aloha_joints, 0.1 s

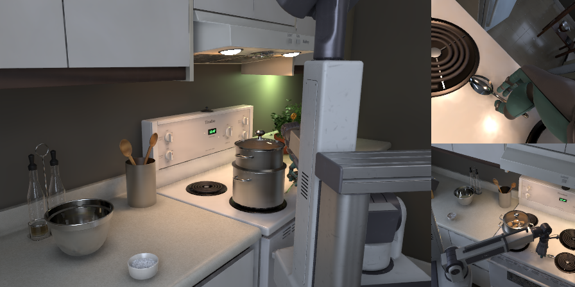R joints 0 99 157 -11 -105 127, 684 -29 29, 28 30 -91, -57 -71 -41, 16, tips 15 32 122, 24 63 123, 6 64 123, -9 32 79, -18 32 70. Torso joints 573. Camera -775 485 538, 97 -11 -22, -11 -99 0
[0.002, 1.725, 0.157, -0.196, -1.837, 2.215, 0.18, 0.015, 0.032, 0.122, 0.024, 0.063, 0.123, 0.006, 0.064, 0.123, -0.009, 0.032, 0.079, -0.018, 0.032, 0.070, 0.573]

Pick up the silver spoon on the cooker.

[0.000, 1.719, 0.156, -0.195, -1.833, 2.241, 0.17, 0.015, 0.032, 0.122, 0.024, 0.063, 0.123, 0.006, 0.064, 0.123, -0.009, 0.032, 0.078, -0.018, 0.032, 0.070, 0.573]
